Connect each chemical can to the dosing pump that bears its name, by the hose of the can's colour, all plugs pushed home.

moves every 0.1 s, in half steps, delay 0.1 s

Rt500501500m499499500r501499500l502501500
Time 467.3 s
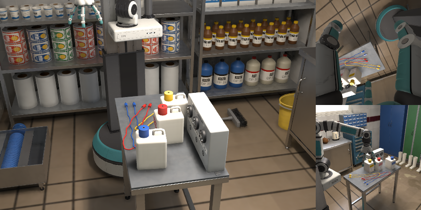C530 R405651747500600500596500529158t500410647i585472647m553573647r447573647l415472647e454569834

Rt500508501m495493502r505493502l508503502
Rt500530507m484478506r516478506l526509506
Rt500543507m484478506r516478506l526508506
Rt500543503m484478504r516478504l526508504
Rt500531498m484478500r516478500l526508500
Rt500518496m484478498r516478498l526508498
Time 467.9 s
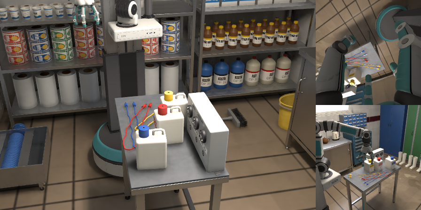C530 R405651747500600500596500529102t500450654i585472647m537551653r463551653l440480653e454569834

Rt500513495m485479496r515479496l525508496
Rt500509496m488483495r512483495l525508494
Rt500506497l524508492
Rl523508489
Rl522507488
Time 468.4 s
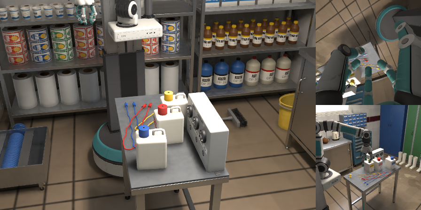C530 R405651747500600500596500529041t500473648i585472647m517524648r483524648l477492647e454569834

Rm499499499r501499499l520507486
Ri498501500l519506484
Ri492503502l517506483
Ri474509506l516505481
Ri474508505l514504480
